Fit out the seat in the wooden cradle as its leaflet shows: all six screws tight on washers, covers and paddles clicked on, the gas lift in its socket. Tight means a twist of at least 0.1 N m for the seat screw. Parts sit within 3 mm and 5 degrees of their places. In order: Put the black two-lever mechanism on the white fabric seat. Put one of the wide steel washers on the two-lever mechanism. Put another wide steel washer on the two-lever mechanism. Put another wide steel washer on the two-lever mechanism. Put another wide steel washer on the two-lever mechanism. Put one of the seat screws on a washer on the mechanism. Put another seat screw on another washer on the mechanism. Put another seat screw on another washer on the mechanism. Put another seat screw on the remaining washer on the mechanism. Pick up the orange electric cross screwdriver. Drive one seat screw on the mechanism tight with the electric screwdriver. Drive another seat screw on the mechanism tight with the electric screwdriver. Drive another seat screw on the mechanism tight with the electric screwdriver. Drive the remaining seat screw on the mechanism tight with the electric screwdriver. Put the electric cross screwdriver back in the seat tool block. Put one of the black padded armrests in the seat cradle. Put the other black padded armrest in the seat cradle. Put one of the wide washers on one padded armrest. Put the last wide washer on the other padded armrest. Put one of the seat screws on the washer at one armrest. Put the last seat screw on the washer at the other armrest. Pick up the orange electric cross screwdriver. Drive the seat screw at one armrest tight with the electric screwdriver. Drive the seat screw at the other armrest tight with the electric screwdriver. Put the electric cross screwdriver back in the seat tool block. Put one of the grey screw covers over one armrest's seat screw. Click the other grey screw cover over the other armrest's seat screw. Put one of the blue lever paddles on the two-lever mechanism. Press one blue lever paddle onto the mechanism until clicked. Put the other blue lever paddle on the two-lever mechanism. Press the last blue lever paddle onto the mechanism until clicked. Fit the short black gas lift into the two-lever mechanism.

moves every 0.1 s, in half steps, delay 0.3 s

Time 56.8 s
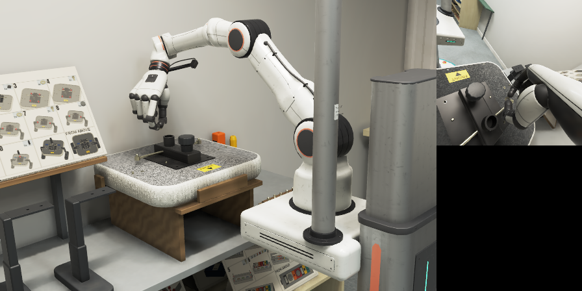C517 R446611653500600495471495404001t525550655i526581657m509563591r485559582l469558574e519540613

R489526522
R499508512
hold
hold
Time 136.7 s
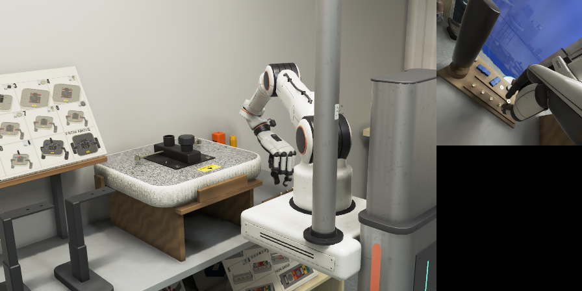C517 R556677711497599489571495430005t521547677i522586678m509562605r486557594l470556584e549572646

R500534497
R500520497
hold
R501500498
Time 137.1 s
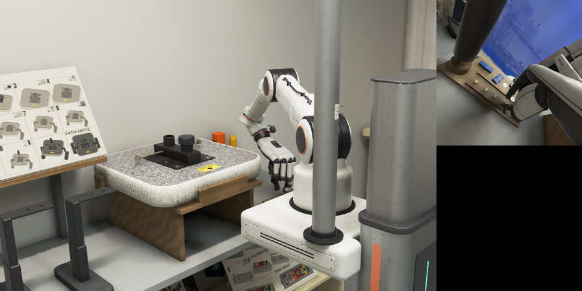C517 R556685711497599489571494429005t521547677i522586678m509562605r486557594l470556584e549577647

hold
hold
Rt500503500i500496500
Rt500505500i501494500
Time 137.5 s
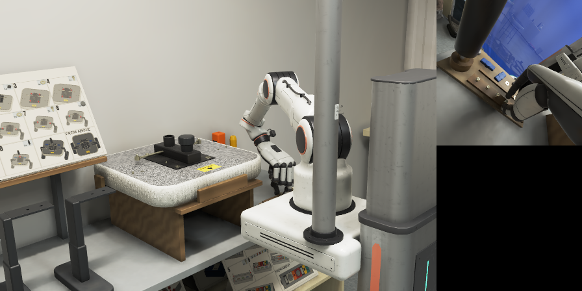C517 R556688711497599489571494430005t521547677i522586678m509562605r486557594l470556584e548579647

R498498496t500505500i501494500
Rt500505500i501494500
Rt500501499i500497499
Rt500504498i501494497m500500498r500500497l500500498
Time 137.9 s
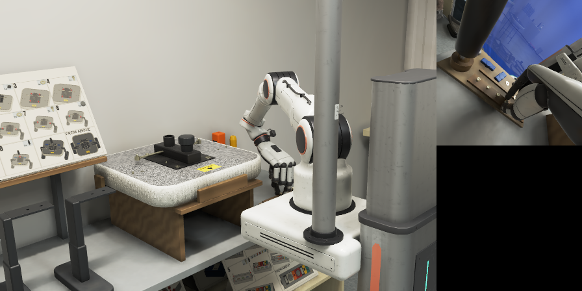C517 R556688711497599489571495430000t521551677i523581679m509562605r486557594l470556584e548578647

Rm500499495r500500496l500500496
Rt501506499i501495499r500500496
Rm500500495r500500496l501501496
Rm500500495r500500496l501501497
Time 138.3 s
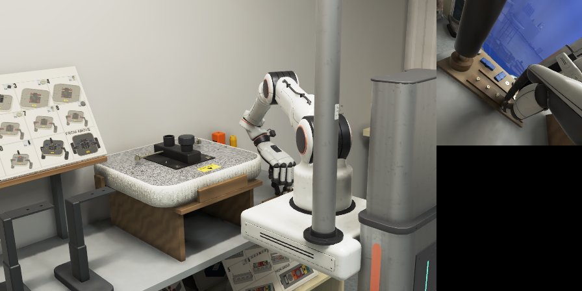C517 R556688711497599489571495430000t521551676i523579678m509562603r486557591l470556582e548578647

Rr500501496l501501497
Rm500501497r500501497l500501498
hold
R501496498m500501498r499502498l500500499
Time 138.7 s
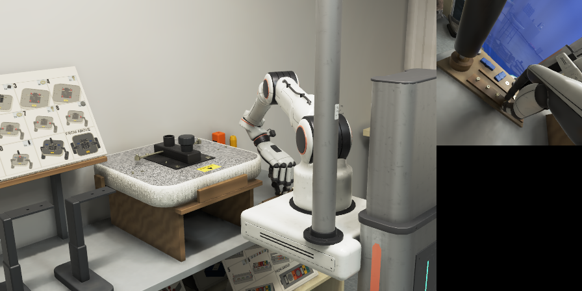C517 R556688711497599489571495430000t521552677i523579679m509561597r486557586l470557578e548578647

R501488498
R500478497
R500470497
R498464496
R490448490
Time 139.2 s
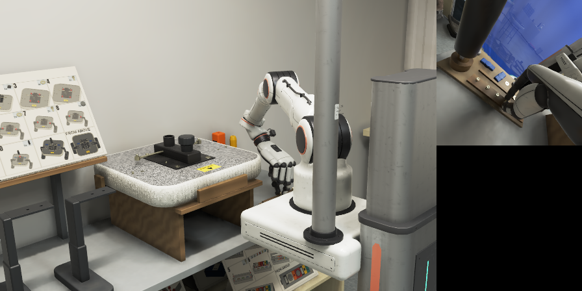C517 R556686711497599489571495430000t522552677i523579679m509563594r486559584l469557576e548577647

R483430483
R474412474
R470404466
R466402458
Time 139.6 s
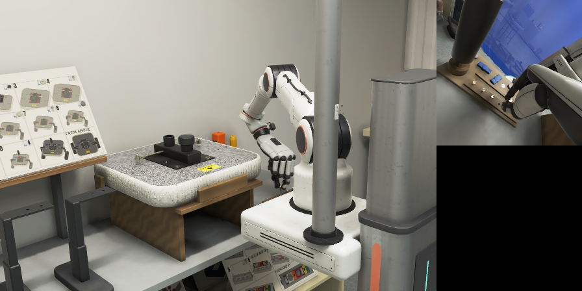C517 R554677710496599489571495430000t522552677i523579679m509563594r485559584l469557576e548568644

R462404453
R460408449
R459412444
R458418438
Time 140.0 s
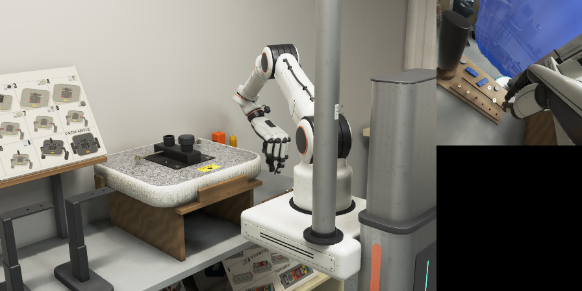C517 R547657702496599490571496430000t522552677i523579679m509563594r485559584l469557576e546551635

R456422434
R454426430
R452432426
R449440420
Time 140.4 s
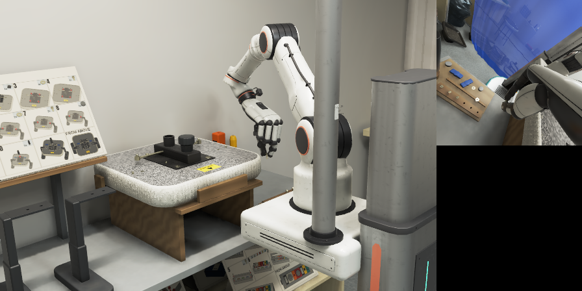C517 R539639690496599491571496430000t522552677i523579679m509563594r485559584l469557576e544536623

R447448416
R446456414
R442462412
R441470411
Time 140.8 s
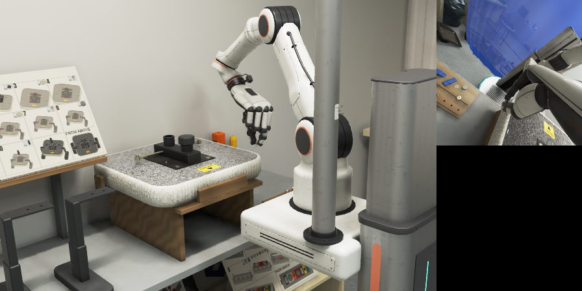C517 R528625674496600491571496430000t522552677i523579679m509563594r485559584l469557576e543525610

R438478411
R434484414497498500500
R429488417499494502500
R424494424499486502500
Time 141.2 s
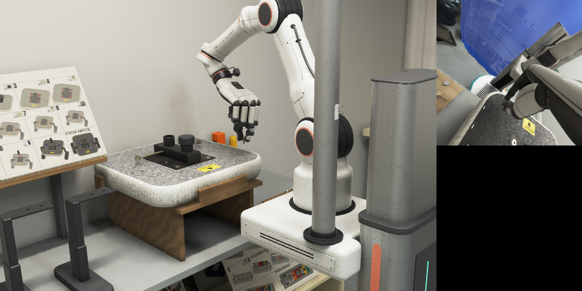C517 R515617655497600491571496430000t522552677i523579679m509563594r485559584l469557576e541519597

R418500429498480503500
R408504439498478503500
R402506455499478502500
R397510476499476502500
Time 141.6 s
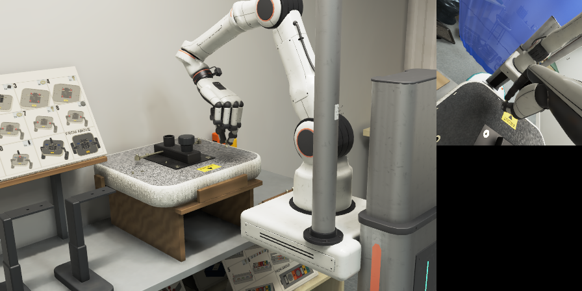C517 R502616639497600491575496434000t522552677i523579679m509563594r485559584l469557576e539517591

R397512493497476500500
R411514508497480500500
R428516518499484502500
R460518515500490503500
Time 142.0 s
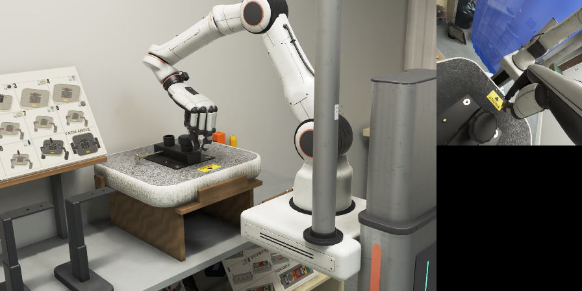C517 R478617629500600490586495450000t522552677i523579679m509563594r485559584l469557576e524523591

R484518508
R498508506499498504500
hold
R503498502
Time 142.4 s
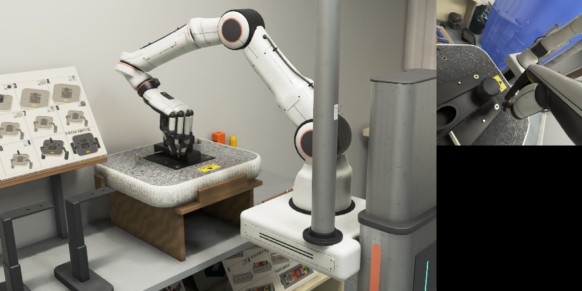C517 R465621631502599489591494459000t522552677i523579679m509563594r485559584l469557576e515530594

hold
hold
hold
R504498501
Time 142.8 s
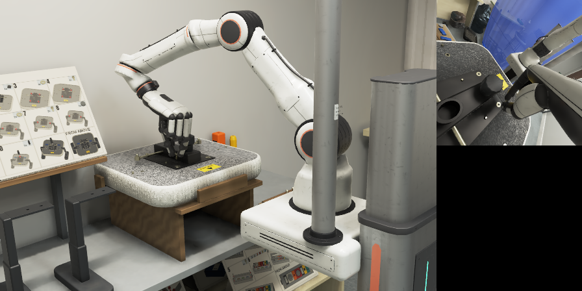C517 R465622632501599488591495459000t522552677i523579679m509563594r485559584l469557576e515531594

hold
R504500501
hold
hold
hold
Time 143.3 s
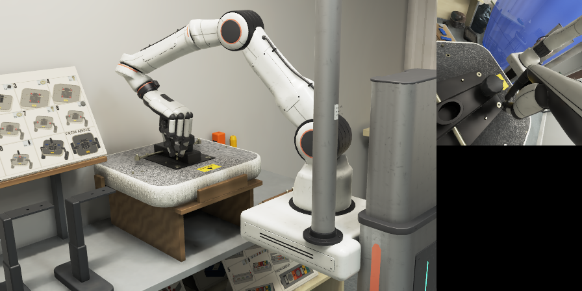C517 R465622632500599489591495459000t522552677i523579679m509563594r485559584l469557576e515530594

R503506500
R502514501
R500518500
R500516500
R503508500
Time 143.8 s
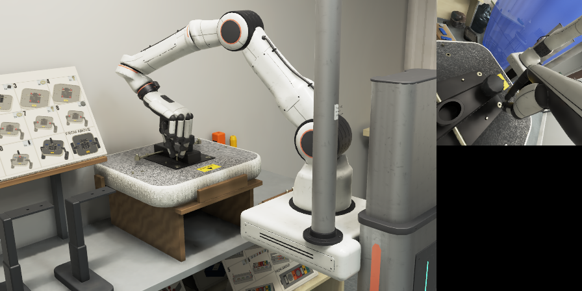C517 R465624632500599488591495459000t522552677i523579679m509563594r485559584l469557576e515531595

hold
hold
hold
hold
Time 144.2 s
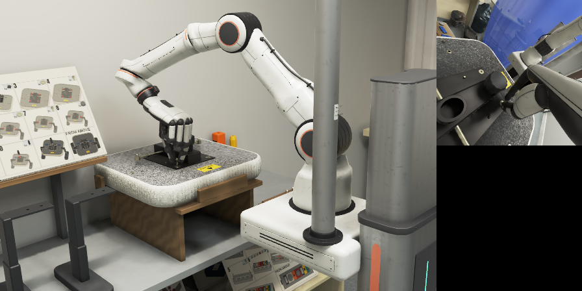C517 R465626632500599488591495459000t522552677i523579679m509563594r485559584l469557576e514532595

R503500500
R503502500
R503502500
R503502500
hold
R503500500
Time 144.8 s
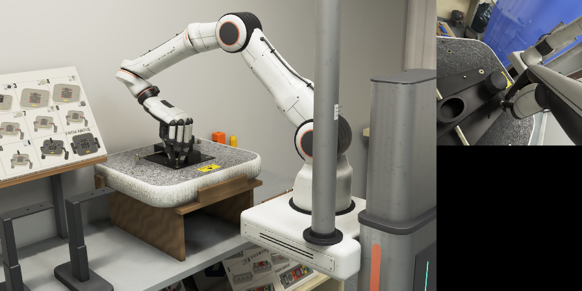C517 R465627632500599488591495459000t522552677i523579679m509563594r485559584l469557576e514532595

R503500500
hold
R503500500
R503500500
R503502500
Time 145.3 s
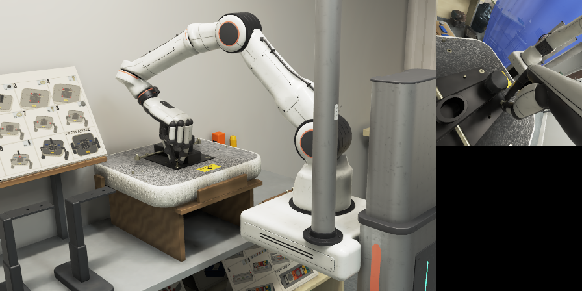C517 R465627632500599488591495459000t522552677i523579679m509563594r485559584l469557576e514532595

hold
R503502500
R503502500
R503504500
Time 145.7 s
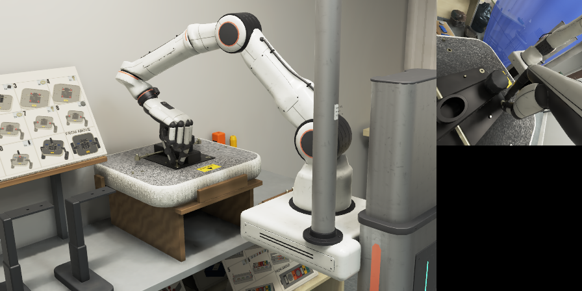C517 R465628632500599488591495459000t522552677i523579679m509563594r485559584l469557576e514532595

R503504500
hold
hold
hold
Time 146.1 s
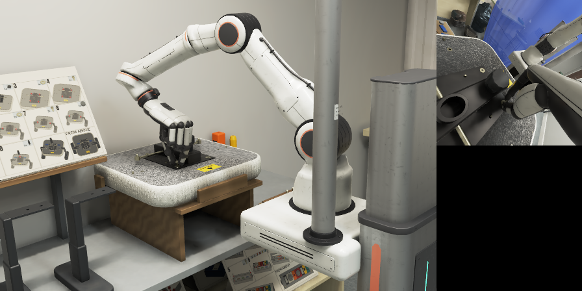C517 R465629632500599488591495459000t522552677i523579679m509563594r485559584l469557576e514532595

Rt500503499i500498499
Rt500499500i500499500
Ri500501500
Rt500498500i500502500
Rt500498500i500503500
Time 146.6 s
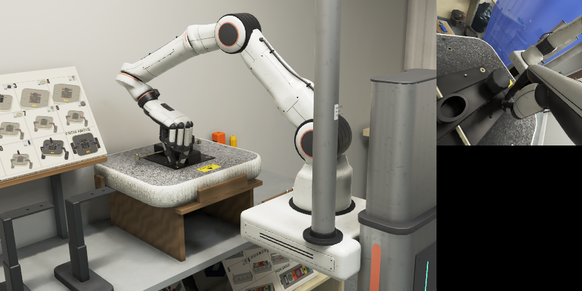C517 R465629632500599488591495459000t522551677i523579679m509563594r485559584l469557576e514532595

Rt500497500
Rt500497500i499505500m500500503r500499503l500499502
Rt500499500m500498505r501497505l501498504
Rm500498506r500497505l501497504
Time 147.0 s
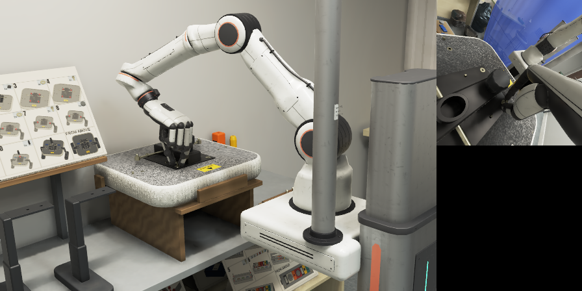C517 R465629632500599488591495459002t521549677i523582679m509563594r485559584l469557576e514532595

Rm500498505r500498504l501498504
R503492500m500500503r500500503l501500502
R503480500m499500503r500500503l501500502
R503460500500502503500m499501503l501501502
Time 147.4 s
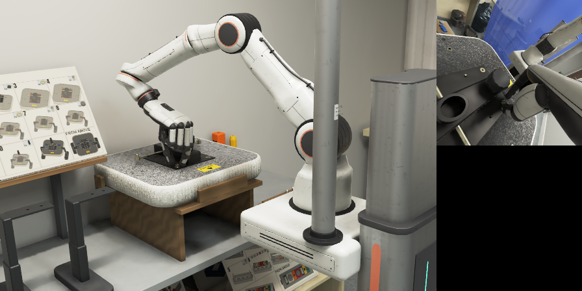C517 R465629632500599488591495459005t521547677i522585679m509561599r486557588l470555580e514532595

R507436500503504507500r500501502
R520418502503508510500m500501502r500501502l500501502
R540412506502510514500
R560428516501510513500
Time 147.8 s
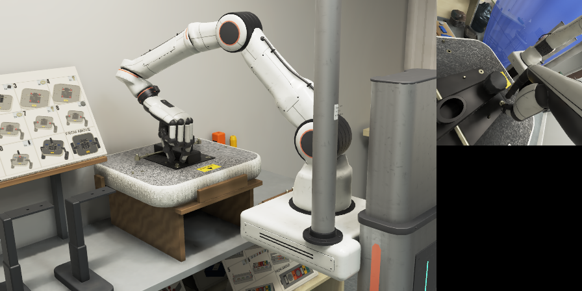C517 R465623632499599489591497458005t521547677i522586679m509561604r486556592l470555583e517529594

R585454526499512509500
R597486532496512502500
R599510536494510498500
R597524542492510494500
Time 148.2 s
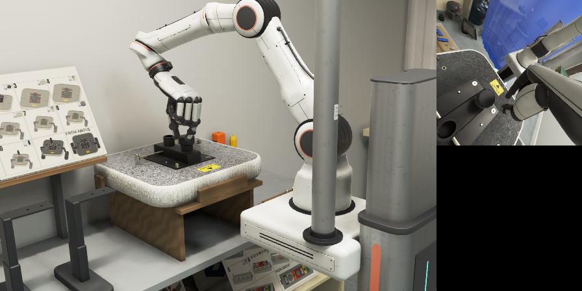C517 R472607634489599491588506453005t521547677i522586679m509562605r486557594l470555585e528521590

R596532548488510489500
R592536553489508487500
R588538555491506489500
R585536560
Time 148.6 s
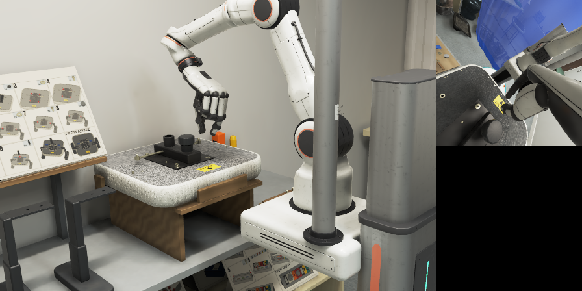C517 R492608642487598488584505445005t521547677i522586679m509562605r486557594l470556585e538517591

R583534566498502496500
R577530572
R570528577
R565532581
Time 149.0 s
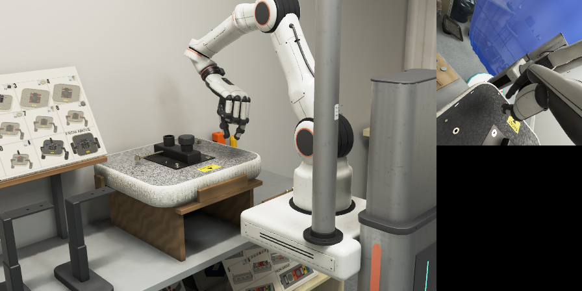C517 R511615655492598482581496442005t521547677i522586679m509562605r486557594l470556585e540521600

R564536582
R560546582
R556554577
R553562570
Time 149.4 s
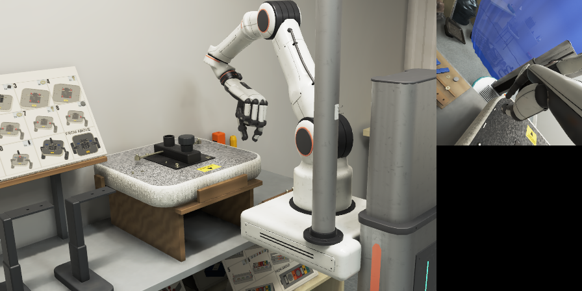C517 R527623674492598481580495441005t521547677i522586679m509562605r486557594l470556585e542529614

R551568566
R550576560
R548580556
R549582555
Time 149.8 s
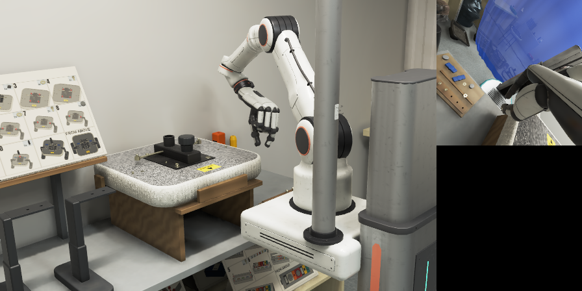C517 R539635690493598480580494441005t521547677i522586679m509562605r486557594l470556585e544540627

R549584552
R547584548
R547584548
R546582545
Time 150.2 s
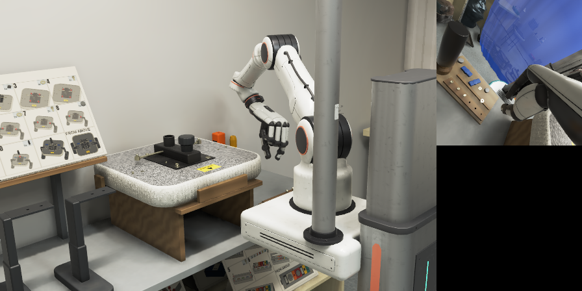C517 R549652703493598480580494441005t521547677i522586679m509562605r486557594l470556585e547556639

R540574541
R531558532
R520540520
R512522511
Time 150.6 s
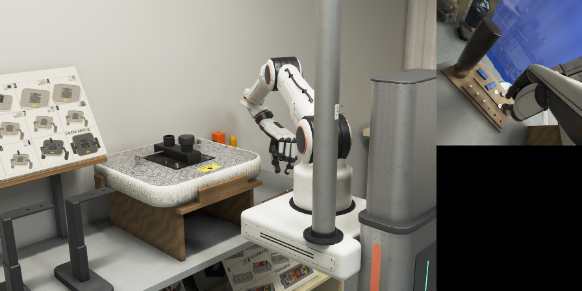C517 R559670713493598480580494441005t521547677i522586679m509562605r486557594l470556585e551574647

hold
hold
hold
hold
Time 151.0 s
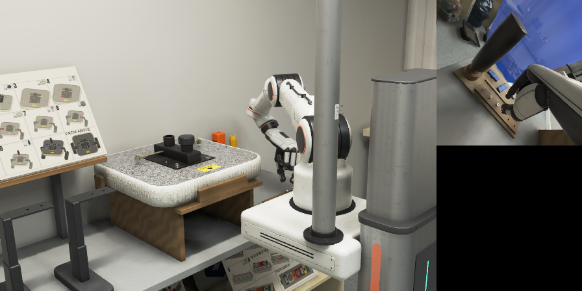C517 R563677717493598481581494441005t521547677i522586679m509562605r486557594l470556585e552581648

hold
hold
R498498496
hold
hold
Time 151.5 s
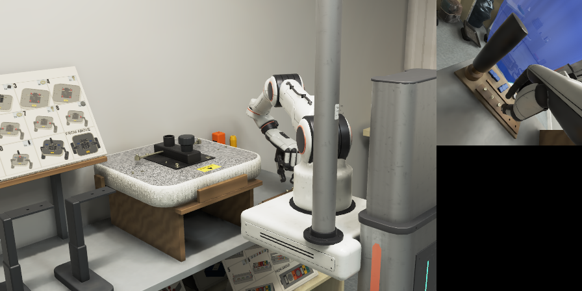C517 R563677718493598482581495441005t521547677i522586679m509562605r486557594l470556585e552581648

hold
R500510497
R498524496
R498538496
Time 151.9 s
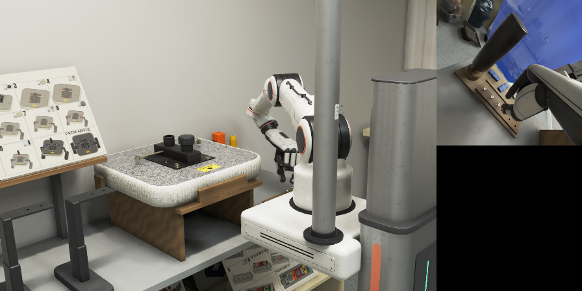C517 R563677717493598482581495441005t521547677i522586679m509562605r486557594l470556585e552580648

R497542498
R500534497
R501520498
R501506498
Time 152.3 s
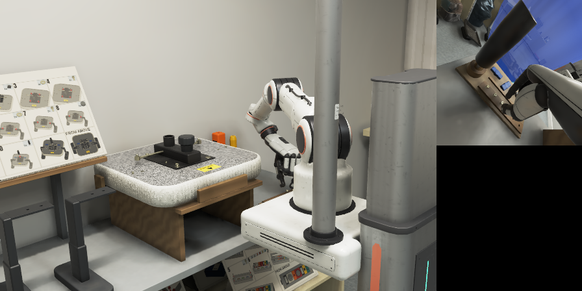C517 R562685717493598481581494441005t521547677i522586679m509562605r486557594l470556585e552586649

hold
hold
hold
Rt500506500i501493500
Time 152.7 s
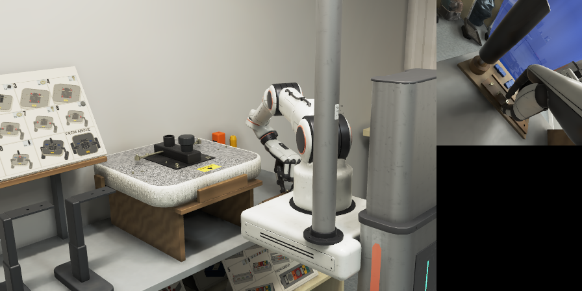C517 R562688717493598482581495441005t521547677i522586679m509562605r486557594l470556585e552588649

hold
Rt500506500i501493500
Ri500494500
Rt501504498i501494498m500500499r500500499l500500499
Rt501506498i501493497m500500495r500500496l501500496
